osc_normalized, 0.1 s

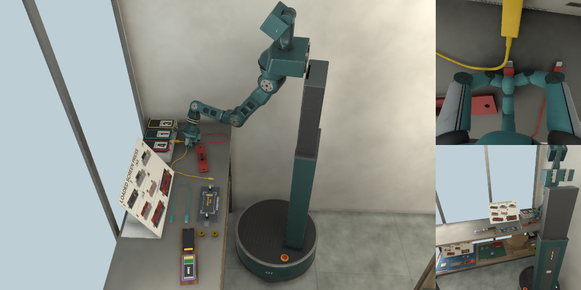R 532 -49 -4, 5 2 -100, -23 -97 -3, 12, tips 0 -13 135, 15 8 135, 11 -6 125. Base. Camera -140 1567 1646, 22 -69 -69, -96 -26 -5

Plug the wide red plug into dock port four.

[0.000, 0.000, 0.025, 0.000, 0.000, 0.000, 1.00, 0.000, 0.000, 0.000, 0.000, 0.000, 0.000, 0.000, 0.000, 0.000, 0.000, 0.000, 0.000]
